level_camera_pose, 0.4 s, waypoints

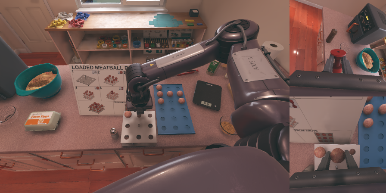R -24 561 345, -3 96 29, 99 0 10, 38. L -631 346 115, -63 68 39, 16 -38 91, 21. Base. Head -23 53. Camera 691, 0 80 60, 100 0 0
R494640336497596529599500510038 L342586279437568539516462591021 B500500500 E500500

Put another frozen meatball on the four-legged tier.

R493641336497596529599500511035 L343586279437567539516462591009
